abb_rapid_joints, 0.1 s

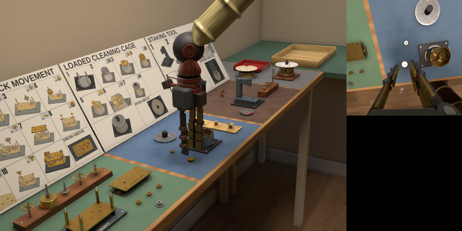R joints -21 54 -5 84 0 46 -139, 705 257 51, 2 1 -100, -34 -94 -1, 34. Torso joints 266. Base. Camera 368 1272 562, 33 -87 -37, -94 -33 -5
MoveAbsJ [-20.8,53.8,-4.7,83.7,-0.1,45.7,-139.2], vmax, fine, tool0;
g_MoveTo 34.4;
Set_torso [266.3];
Set_base [0.0,0.0,0.0];

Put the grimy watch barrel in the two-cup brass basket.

MoveAbsJ [-20.7,54.5,-4.8,82.6,0.1,47.0,-142.2], vmax, fine, tool0;
